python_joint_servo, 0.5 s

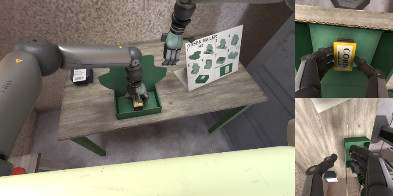R joints 111 22 -126 76 -60 32 -38, 633 -156 1060, -3 16 -99, -100 -9 2, 34, tips 0 -26 145, 23 25 146, 0 25 147, -23 25 146. L joints 85 6 -113 77 -65 0 77, 531 10 869, 0 0 -100, -9 100 0, 49, tips 0 34 145, 23 -33 147, 0 -33 146, -23 -33 147. Torso joints 828. Base. Head -6 58. Camera 126 -7 1539, 52 -5 -85, -10 -100 0
right.servo_j([1.946, 0.385, -2.205, 1.331, -1.040, 0.565, -0.671])
right.gripper.move(0.034)
right.move_thumb(0.000, -0.026, 0.145)
right.move_index(0.023, 0.025, 0.146)
right.move_middle(0.000, 0.025, 0.147)
right.move_ring(-0.023, 0.025, 0.146)
left.servo_j([1.480, 0.102, -1.980, 1.337, -1.143, 0.002, 1.347])
left.gripper.move(0.049)
left.move_thumb(0.000, 0.034, 0.145)
left.move_index(0.023, -0.033, 0.147)
left.move_middle(0.000, -0.033, 0.146)
left.move_ring(-0.023, -0.033, 0.147)
torso.move(0.828)
base.move(0.000, 0.000, 0.000)
head.move(-0.100, 1.018)

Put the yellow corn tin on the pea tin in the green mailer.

right.move_thumb(0.000, -0.027, 0.145)
right.move_index(0.023, 0.025, 0.147)
left.servo_j([1.453, 0.097, -1.992, 1.314, -1.121, -0.013, 1.331])
left.gripper.move(0.034)
left.move_thumb(0.000, 0.021, 0.142)
left.move_index(0.023, -0.026, 0.146)
left.move_middle(0.000, -0.025, 0.145)
left.move_ring(-0.023, -0.026, 0.146)
head.move(-0.103, 1.018)
